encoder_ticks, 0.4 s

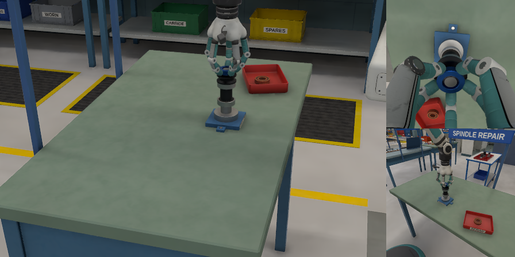R joints 15 39 104 0 38 27, 571 -134 167, 0 0 -100, 74 -67 0, 35, tips 0 -26 146, 25 -8 146, 15 20 145, -15 21 146, -24 -8 145. Torso joints 859. Base. Camera 91 1225 724, 35 -81 -46, -92 -39 -2
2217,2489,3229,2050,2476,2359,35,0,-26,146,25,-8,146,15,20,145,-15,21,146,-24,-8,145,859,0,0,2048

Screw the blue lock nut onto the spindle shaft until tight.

2217,2489,3231,2053,2474,2906,21,0,-11,139,4,-4,135,3,6,136,-6,2,135,-5,-1,135,859,0,0,2048
